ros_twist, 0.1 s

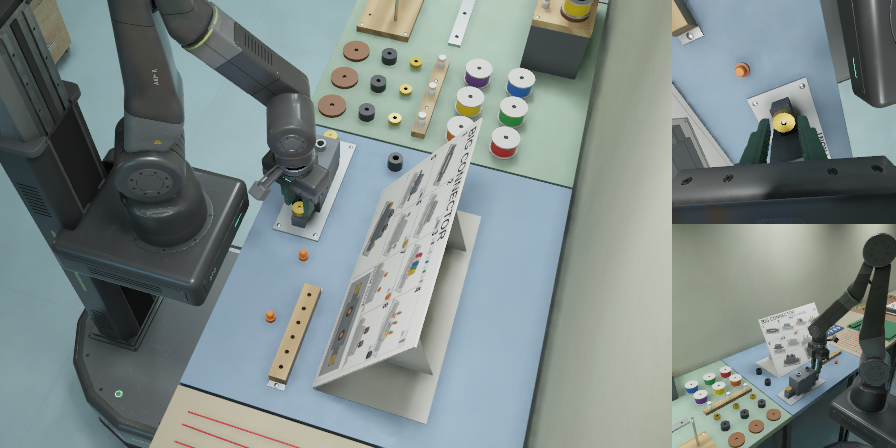R 303 56 66, 0 6 -100, -96 28 2, 31. Base. Camera 604 -684 1188, -17 53 -83, 95 30 0

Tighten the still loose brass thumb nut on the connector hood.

twist: {linear: {x: -0.003, y: 0.005, z: 0.010}, angular: {x: 0.05, y: -0.17, z: 2.09}}
gripper: {position: 0.031}
cmd_vel: {linear: {x: 0.000, y: 0.000}, angular: {z: 0.00}}
